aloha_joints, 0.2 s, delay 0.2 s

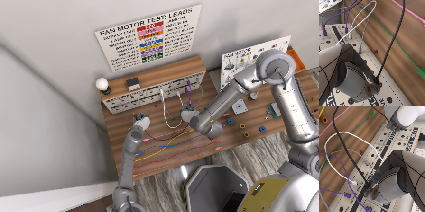R joints 119 44 -119 119 -124 70 -131, 580 -186 198, 32 -72 -61, 77 57 -27, 0, tips 17 42 135, 17 64 136, 7 48 68, -12 47 60. L joints 92 41 -117 79 -6 9 31, 781 29 125, 78 -11 -62, 35 89 29, 0, tips 17 -40 133, 17 -62 135, 7 -48 68, -11 -47 60. Torso joints 754. Base. Camera 480 174 1187, 22 -25 -94, -77 -64 -1
[1.604, 0.715, -2.041, 1.377, -0.106, 0.151, 0.536, 0.00, 0.017, -0.040, 0.133, 0.017, -0.062, 0.135, 0.007, -0.048, 0.068, -0.011, -0.047, 0.060, 2.069, 0.771, -2.072, 2.085, -2.166, 1.223, -2.280, 0.00, 0.017, 0.042, 0.135, 0.017, 0.064, 0.136, 0.007, 0.048, 0.068, -0.012, 0.047, 0.060, 0.754, 0.000, 0.000, 0.000]

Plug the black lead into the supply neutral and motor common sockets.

[1.510, 0.562, -2.009, 1.084, -0.101, 0.384, 0.388, 0.00, 0.020, -0.066, 0.122, 0.023, -0.036, 0.122, 0.007, -0.048, 0.068, -0.011, -0.046, 0.060, 2.061, 0.820, -2.093, 1.977, -2.185, 0.947, -2.572, 0.00, 0.019, 0.074, 0.120, 0.024, 0.031, 0.121, 0.007, 0.048, 0.068, -0.011, 0.047, 0.060, 0.754, 0.000, 0.000, 0.000]
